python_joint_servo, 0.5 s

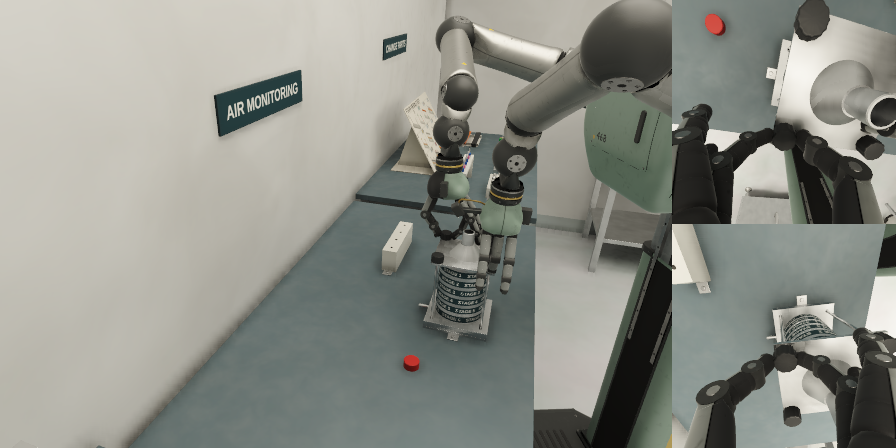R joints 110 26 -113 117 -65 11 25, 441 -75 192, -2 8 -100, -91 41 6, 20, tips 0 -18 144, 23 78 146, 0 20 147, -23 78 145. L joints 117 23 -119 131 -56 5 -91, 382 68 191, 2 -8 -100, -26 -96 7, 20, tips 0 20 145, 23 -80 144, 0 -18 146, -23 -80 144. Torso joints 780. Base. Camera 721 896 681, -2 -90 -43, -100 3 -1
right.servo_j([1.921, 0.454, -1.974, 2.049, -1.131, 0.189, 0.432])
right.gripper.move(0.020)
right.move_thumb(0.000, -0.018, 0.144)
right.move_index(0.023, 0.078, 0.146)
right.move_middle(0.000, 0.020, 0.147)
right.move_ring(-0.023, 0.078, 0.145)
left.servo_j([2.048, 0.398, -2.077, 2.281, -0.985, 0.095, -1.593])
left.gripper.move(0.020)
left.move_thumb(0.000, 0.020, 0.145)
left.move_index(0.023, -0.080, 0.144)
left.move_middle(0.000, -0.018, 0.146)
left.move_ring(-0.023, -0.080, 0.144)
torso.move(0.780)
base.move(0.000, 0.000, 0.000)

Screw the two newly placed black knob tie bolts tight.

right.servo_j([1.977, 0.439, -2.045, 2.059, -1.054, 0.216, -0.374])
right.gripper.move(0.027)
right.move_thumb(0.000, -0.023, 0.144)
right.move_index(0.023, 0.079, 0.146)
right.move_middle(0.000, 0.023, 0.147)
right.move_ring(-0.023, 0.078, 0.146)
left.servo_j([2.006, 0.423, -2.029, 2.275, -1.036, 0.094, -0.787])
left.gripper.move(0.026)
left.move_thumb(0.000, 0.025, 0.145)
left.move_index(0.023, -0.082, 0.144)
left.move_middle(0.000, -0.022, 0.146)
